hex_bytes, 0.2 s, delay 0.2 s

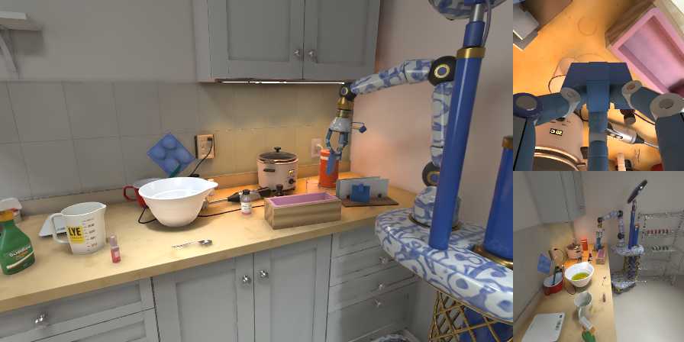R 335 230 1179, -13 99 7, -87 -7 -50, 13, tips 0 -16 146, 15 7 146, -9 5 144. Base. Camera 497, 0 25 97, 100 1 0

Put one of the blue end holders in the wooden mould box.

84687E8207FF849645FFF8008008008008008007FA7FC80C800800800
